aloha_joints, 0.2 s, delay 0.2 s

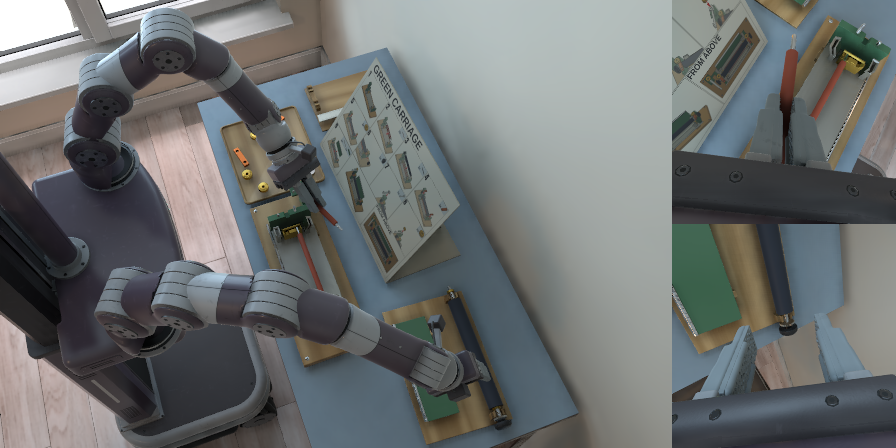R joints 33 51 8 67 27 31 41, 598 -480 170, 47 -3 -88, 88 -7 47, 56. L joints -12 27 16 115 99 34 32, 452 -22 184, 26 -62 -74, -93 -38 -1, 11. Torso joints 710. Base. Camera 266 -747 1474, 14 45 -88, 94 -34 -2
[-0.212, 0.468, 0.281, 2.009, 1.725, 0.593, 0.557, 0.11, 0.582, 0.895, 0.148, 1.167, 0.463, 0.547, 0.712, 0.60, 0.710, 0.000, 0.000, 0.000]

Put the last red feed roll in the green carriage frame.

[-0.393, 0.614, 0.354, 1.896, 1.738, 0.686, 0.395, 0.00, 0.581, 0.894, 0.150, 1.166, 0.462, 0.547, 0.713, 0.60, 0.710, 0.000, 0.000, 0.000]
